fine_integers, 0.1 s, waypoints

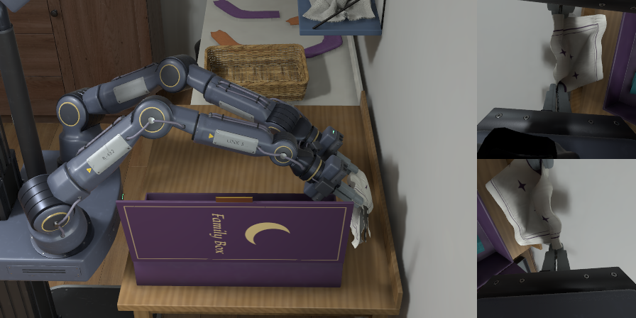R 810 -167 226, 80 -18 -57, 58 0 82, 2. L 810 -39 219, 80 -18 -57, -58 0 -81, 3. Base. Camera 593 -1491 1382, -4 79 -61, 100 4 -2
81002,-16653,22635,16710,15257,6836,231,81035,-3911,21928,-16139,17656,-10255,268,0,0,0

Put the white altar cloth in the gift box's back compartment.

80939,-16625,21699,16752,15279,6773,0,80971,-3856,21029,-16368,17778,-9973,305,-2,7,0
